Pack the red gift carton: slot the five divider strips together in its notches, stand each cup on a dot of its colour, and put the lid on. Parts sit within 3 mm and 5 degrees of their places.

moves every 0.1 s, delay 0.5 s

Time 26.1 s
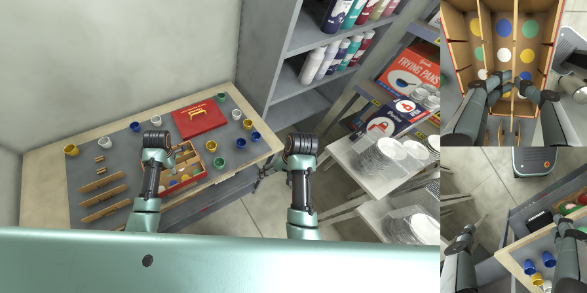C558 R558670320500600500400500505126t500425646i512574647m488574647e553632244 L450681335498600506544506410000t500507645i512493646m488493646e447631253

L501516499
L501518499
L501518499t500480489i500518491
L501516500
L500513499
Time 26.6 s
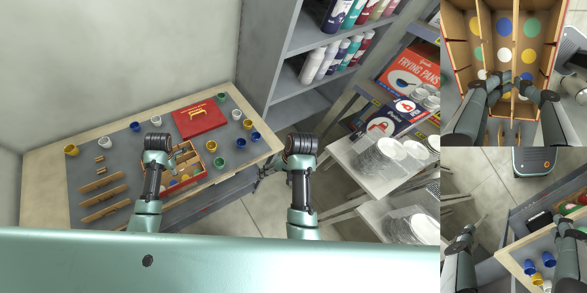C558 R558670320500600500400500505126t500425646i512574647m488574647e553632244 L450683335497600507544508411000t500507645i512493646m488493646e448632251

L500510499
L500508499
hold
hold
hold
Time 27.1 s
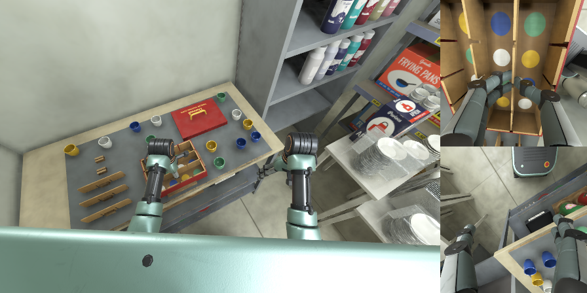C558 R558670320500600500400500505126t500425646i512574647m488574647e553632244 L450691335497600508544509411000t500507645i512493646m488493646e448632251

L499500500500500500500
hold
hold
hold
L500499499
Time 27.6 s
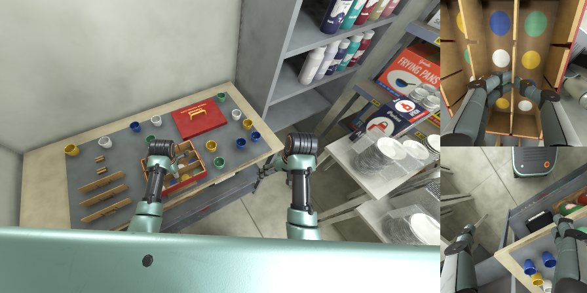C558 R558670321500600500400500505126t500425646i512574647m488574647e553632245 L450692336497600509544509411000t500507644i512493646m488493646e448632252

hold
hold
hold
hold
Lt500490495i500510496m500508497
Lt500501500i500501500m500501500
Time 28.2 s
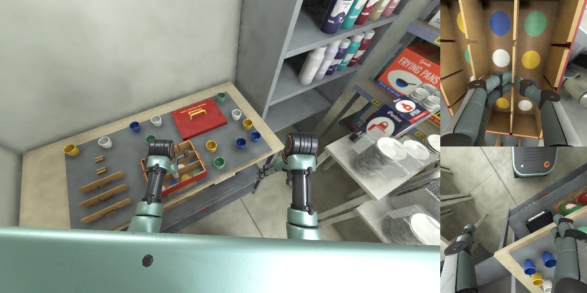C558 R558669320500600500400500505126t500425646i512574647m488574647e553632244 L450692335497600509544509411000t500507645i512493646m488493646e448632251

Lt500501500i500499500m500499500
Lt500502500i500497500m500497500
Lt500503500i500496500m500496500
Lt500505500i500495500m500494500
Lt500506500m500496500
Lt500504500i500497500
Lm500499500
hold
L500495499
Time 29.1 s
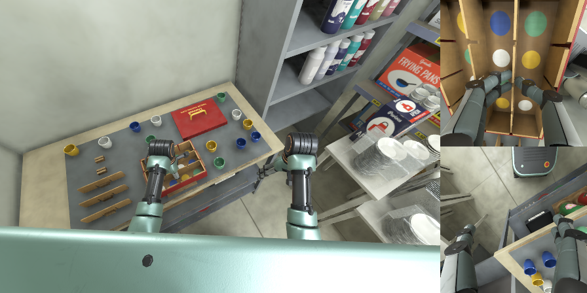C558 R558670320500600500400500505126t500425646i512574647m488574647e553632244 L450692335497600509544509411004t500511645i512489647m488489646e448632250

L500489499499500500500
L501482498
L501476499
L500475499
L500478499
L500485499
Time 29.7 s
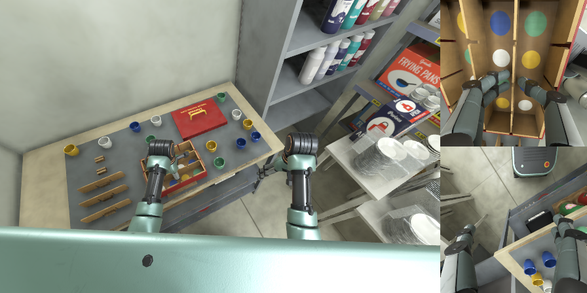C558 R558670320500600500400500505126t500425646i512574647m488574647e553632244 L450691335497600509544509411013t500515645i512486647m488486646e448632250

L500492499
hold
hold
hold
hold
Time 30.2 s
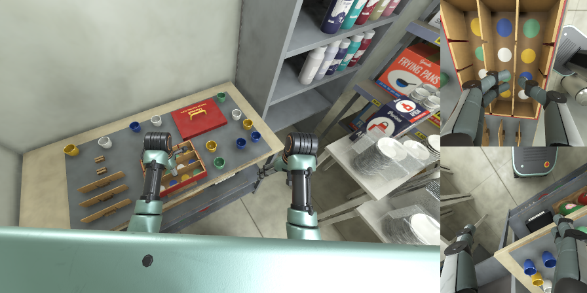C558 R558670320500600500400500505126t500425646i512574647m488574647e553632244 L450680335497600508544508411013t500515645i512485647m488486646e449631251

hold
L499500500
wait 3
B496502500
B485506499
B470512499
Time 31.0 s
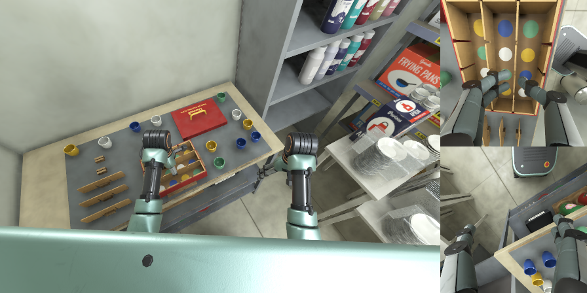C558 R558670320500600500400500505126t500425646i512574647m488574647e553632244 L450679335497600508544508411013t500515645i512485647m488486646e449631252

B459516499
B456518499
B462516499
B475510499
hold
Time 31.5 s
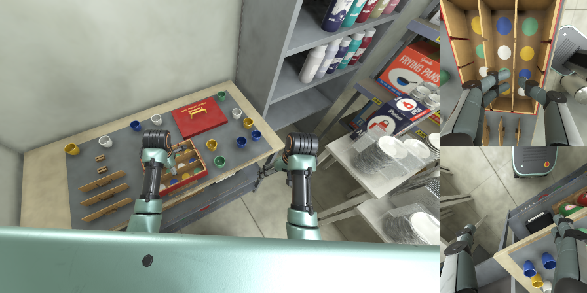C559 R558670319500600499400500505126t500425646i512574647m488574647e552632241 L449679334496600507544508411013t500515645i512485647m488486646e448631249

hold
hold
hold
L498498494
hold
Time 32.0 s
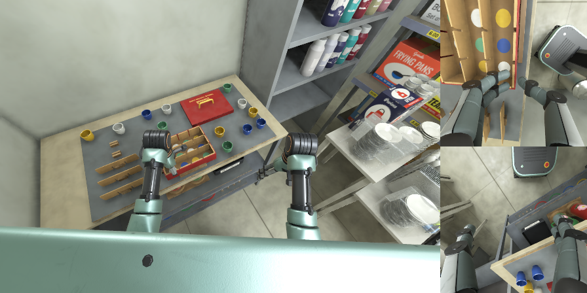C558 R559669322500600501400500505126t500425646i512574647m488574647e555632249 L451678337497600509544509411013t500515645i512485647m488486646e451632257

hold
hold
hold
hold
L487500501
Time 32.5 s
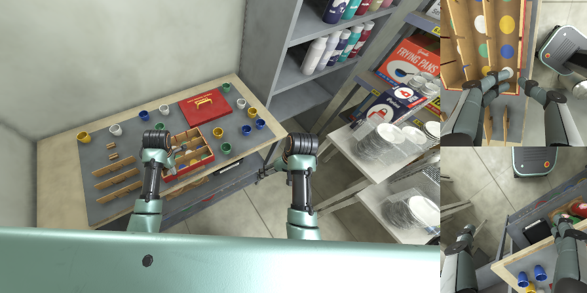C559 R558670319500600499400500505126t500425646i512574647m488574647e552632242 L449679334496600507544508411013t500515645i512485647m488486646e448631250

L472500501499500500500
R498498496 L456499503499500499500
L447499506499499499500
L442499508498499499500
L444500509
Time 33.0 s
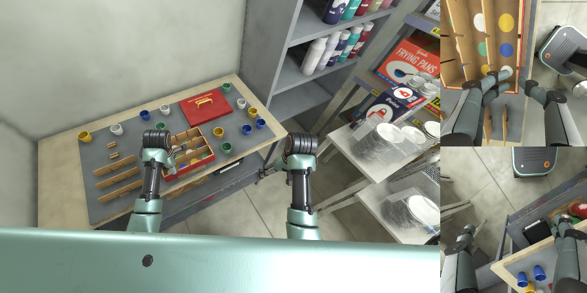C558 R558670320500600500400500505126t500425646i512574647m488574647e552632243 L449679335497600507544508411013t500515645i512485647m488486646e448631251

L445499509499500499500
L444499507498499499500
L444498507
L444500507499500500500
L446501508499500500500
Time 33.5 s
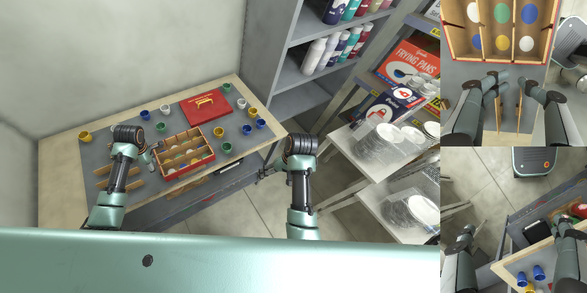C558 R558669320500600500400500505126t500425646i512574647m488574647e553632243 L424679339498600505545505411013t500515645i512485647m488486646e424629256

L450503507499499499500
L461506505499499500500
L470508503499500500500
L485508501
L496507500
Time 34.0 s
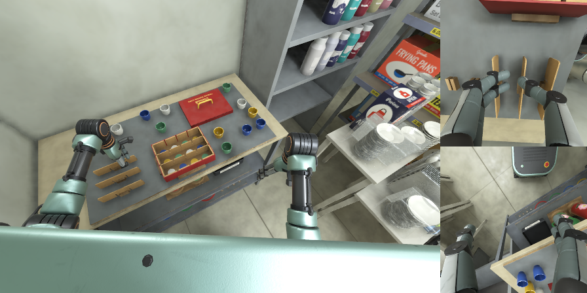C558 R558669320500600500400500505126t500425646i512574647m488574647e553632243 L393679344499600502546502411013t500515645i512485647m488486646e402619262

L501504499
hold
hold
hold
hold
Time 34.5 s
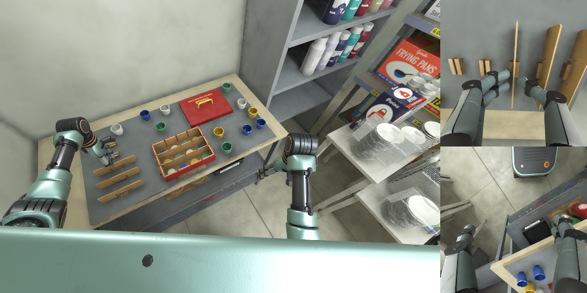C558 R558669320500600500400500505126t500425646i512574647m488574647e553632243 L377684346501600500546499411013t500515645i512485647m488486646e396613270

L502498499
hold
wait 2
L501503497
L501508497
L501512497
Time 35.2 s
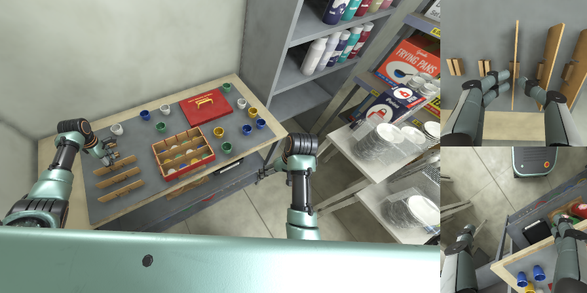C558 R558669320500600500400500505126t500425646i512574647m488574647e553632243 L377685346500600500546500411013t500515645i512485647m488486646e397613270

L501514499
L501512499
L501508499
hold
hold
hold
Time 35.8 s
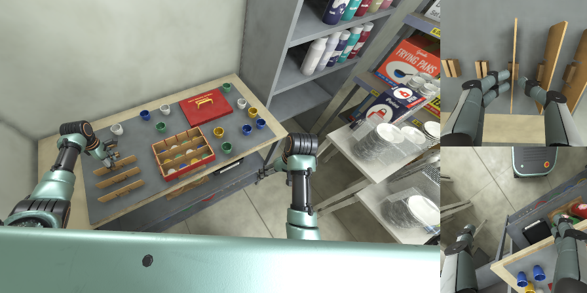C558 R558669320500600500400500505126t500425646i512574647m488574647e553632243 L377688345500600500546500411013t500515645i512485647m488486646e398614270

L501499499t500496500i500505500m500504500
L501499499
Lt500496500i500505500m500504500
Lt500496500i500505500m500504500
Lt500496500i500505500m500504500
Lt500496501i500505500m500504501
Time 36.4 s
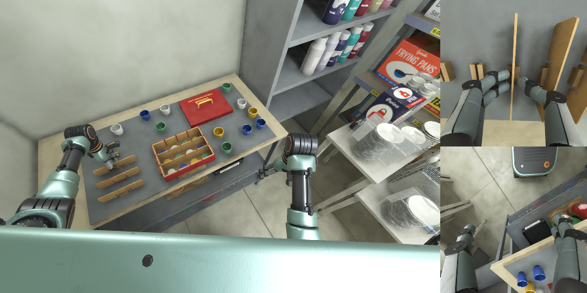C558 R558669320500600500400500505126t500425646i512574647m488574647e553632243 L377692345500600500546500411013t500515645i512485647m488486646e399614271

L501495499t500501500i500501499m500505500
L501489499t500493496i500507496m500505497
L501478499t500484491i500514493m500512493
L502467498t500477487i500518491m500516491
L511463501i500517492m500515492
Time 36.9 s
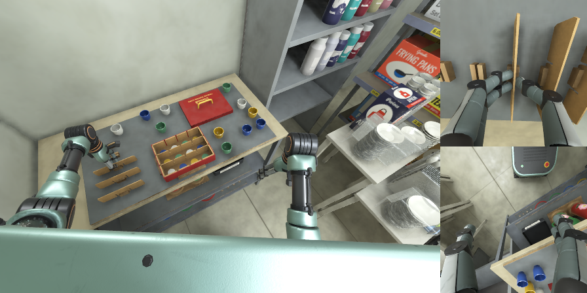C558 R558669320500600500400500505126t500425646i512574647m488574647e553632243 L377692345500600500546500411001t500510645i512492647m488491646e399614271

L526465506
L540474509500504500500
R502500500 L548484512500511500500
L551491513500518500500
L553494513501525500500
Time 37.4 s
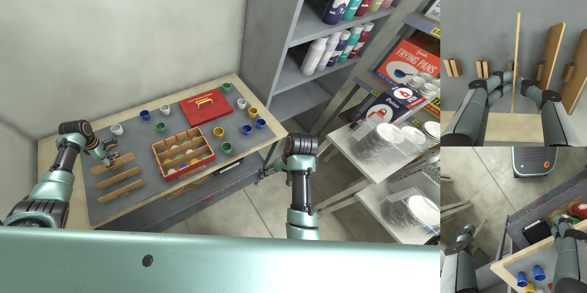C558 R558669320500600500400500505126t500425646i512574647m488574647e553632243 L378684345500600500546500411000t500508645i512494646m488494646e396613269

L552497512502528500500
L550499511501529499500
L552499512501530499500
L551499512501529500500
L552499513502529500500
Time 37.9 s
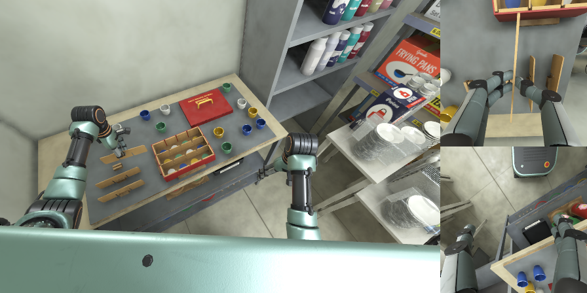C558 R558670320500600500400500505126t500425646i512574647m488574647e553632243 L398672351500600500532500405000t500508644i512494646m488494646e404617271

L552498513502529499500
L551498512501529499500
L550499512501529500500
L550500512502529500500
L551501512502529500500
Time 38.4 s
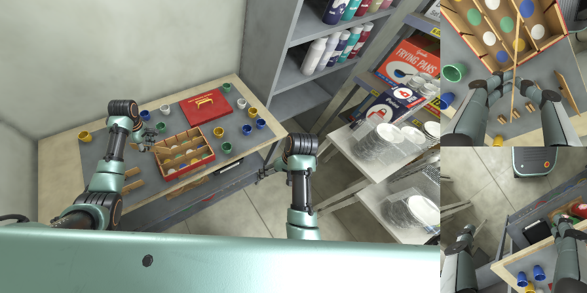C558 R558669320500600500400500505126t500425646i512574647m488574647e553632243 L425672358501600502479502402000t500508644i512494646m488494646e425623277

L545502511501526499500
L535503508501522499500
L523505505501515500500
L509507501501506500500
L502505499
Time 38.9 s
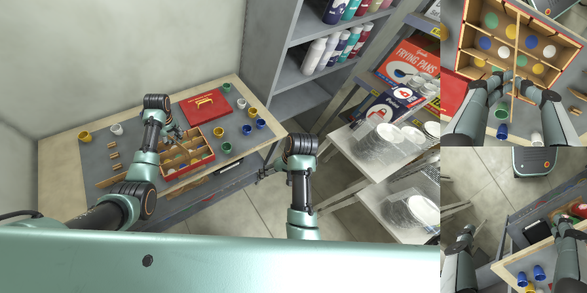C558 R558670320500600500400500505126t500425646i512574647m488574647e553632243 L453672365504600503431505427000t500508644i512494646m488494646e446621284

hold
hold
L499499499
hold
hold
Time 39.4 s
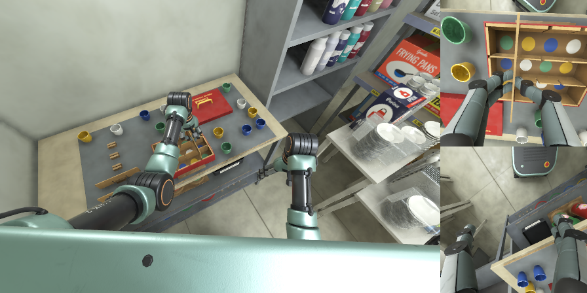C558 R558670320500600500400500505126t500425646i512574647m488574647e552632243 L469674369505600503411505454000t500508644i512494646m488494646e456616288

hold
L499499499
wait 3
L499500499501499498500
L499501499502499496500
L499502499501499496500
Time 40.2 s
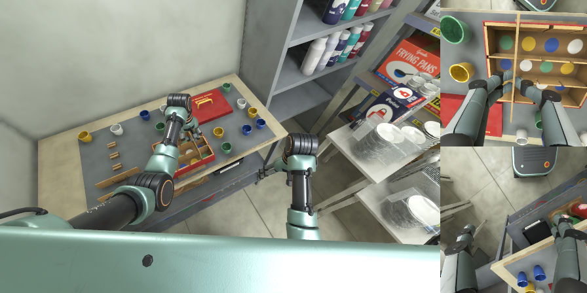C558 R558670320500600500400500505126t500425646i512574647m488574647e552632243 L469676369505600503411506454000t500508644i512494646m488494646e456617288

L500503499
L500505499
L500506499
L500507499
L500507499
L499506498
